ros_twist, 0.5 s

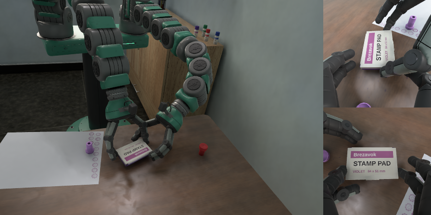R 875 -169 40, 54 2 -84, 17 -98 8, 97, tips 0 -61 145, 12 62 147, -12 42 148. L 883 -122 32, 17 -82 -54, -99 -15 -8, 78, tips 0 48 145, 12 -47 147, -12 -47 147. Camera 1297 -373 519, -67 48 -57, 51 85 12

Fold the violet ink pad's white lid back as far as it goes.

right_twist: {linear: {x: 0.000, y: 0.000, z: 0.000}, angular: {x: 0.00, y: 0.00, z: 0.00}}
right_gripper: {position: 0.081}
right_thumb: {thumb_x: 0.000, thumb_y: 0.000, thumb_z: 0.000}
right_index: {index_x: 0.000, index_y: 0.000, index_z: 0.000}
right_middle: {middle_x: 0.000, middle_y: 0.000, middle_z: 0.000}
left_twist: {linear: {x: 0.001, y: -0.007, z: -0.006}, angular: {x: 0.01, y: 0.03, z: 0.00}}
left_gripper: {position: 0.071}
left_thumb: {thumb_x: 0.000, thumb_y: -0.012, thumb_z: 0.000}
left_index: {index_x: 0.000, index_y: 0.013, index_z: 0.000}
left_middle: {middle_x: 0.000, middle_y: 0.013, middle_z: 0.000}
